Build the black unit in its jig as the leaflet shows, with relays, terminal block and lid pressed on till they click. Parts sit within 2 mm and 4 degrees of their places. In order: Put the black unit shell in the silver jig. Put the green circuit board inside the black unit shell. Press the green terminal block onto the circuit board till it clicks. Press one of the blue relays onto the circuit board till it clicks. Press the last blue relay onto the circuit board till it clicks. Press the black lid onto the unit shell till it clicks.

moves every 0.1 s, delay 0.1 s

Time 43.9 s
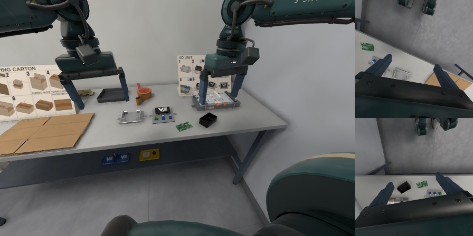C538 R531553339500600500408500462110e594495297 L445550330500600500407500463110e405508269

hold
B503502498
B511506494
B522512489
B534517483
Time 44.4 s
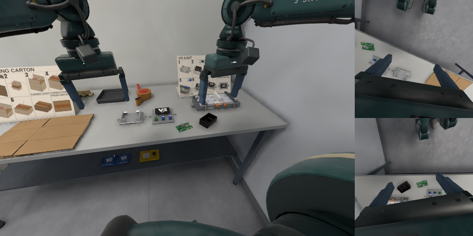C538 R531553339500600501408500462110e594495298 L445550330500600500407500463110e404508269

B544522478
B552526474
B556529472
B559530470
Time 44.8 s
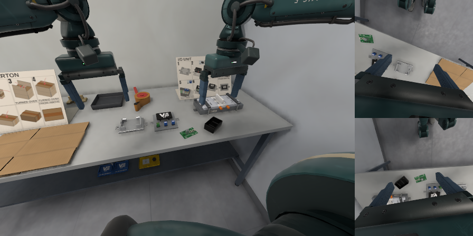C538 R531553339500600500408500462110e596495296 L445550330500600500407500463110e407508266

B560530470
B559529470
B554527472
B547524476
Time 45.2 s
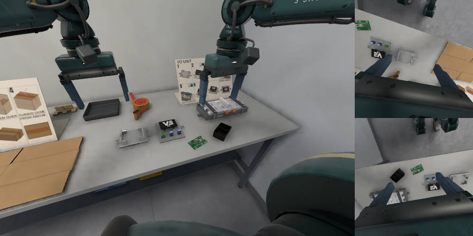C538 R531553339500600500408500462110e596495296 L445550330500600500407500463110e407508266

B539520480
B529515485
B518510490
B507504496
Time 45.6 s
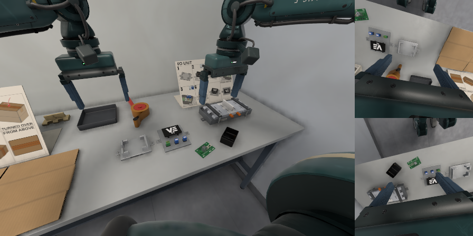C538 R531553339500600500408500462110e595495296 L445550330500600500407500463110e406508268

hold
hold
hold
hold
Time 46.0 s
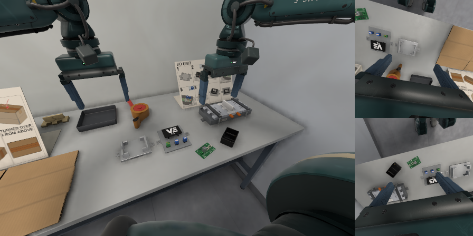C538 R531553339500600500408500462110e594495297 L445550330500600500407500463110e405508269

hold
hold
hold
R502500501500501500500
R505499502501502500500
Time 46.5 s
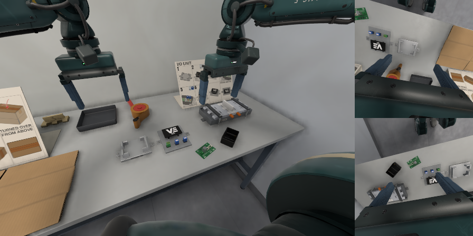C538 R532553339500600500407500462110e594495297 L445550330500600500407500463110e405508269

R510497504501504500500
R516496505502507500500e509502492
R522495507503509501500e512502488
R526495508503511501500e515504487
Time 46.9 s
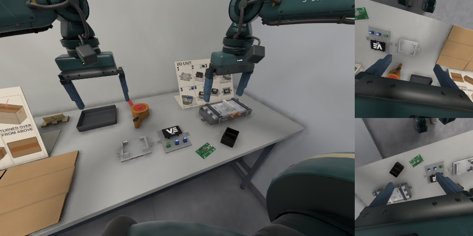C538 R536552341500600502405501469110e596496295 L445550330500600500407500463110e405508269

R531496508502513501500e517507486
R535497508502515501500e519510484
R538498507503516502500e520512483
R540500506502517503500e522515482
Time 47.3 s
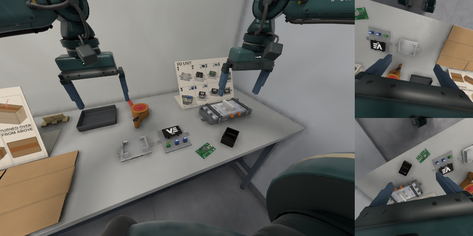C538 R552550344498600507400499491110e606500288 L445550330500600500407500463110e405508269

R540503504501517503500e522518483
R540507503501518503500e521521484
R538511502500518504500e521525486
R535515501499517505500
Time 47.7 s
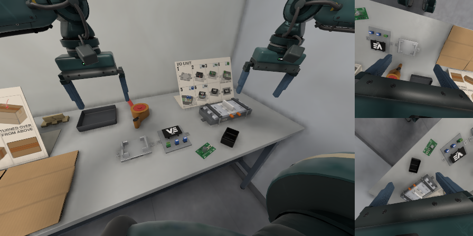C538 R566552346495599509401494513110e613506282 L445550330500600500407500463110e405508269

R531519500498516505500
R526522500497515504500e514532495
R520525501496514504500e512533498
R513527502495512504500e509535504
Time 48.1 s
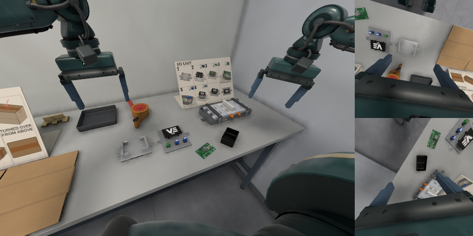C538 R579561346489599507408487538110e622522278 L445550330500600500407500463110e405508269

R506527503495510504500e506533507
R500527504495508503500e502531512
R495525506495507502500e499528515
R491523507496506500500e497527518
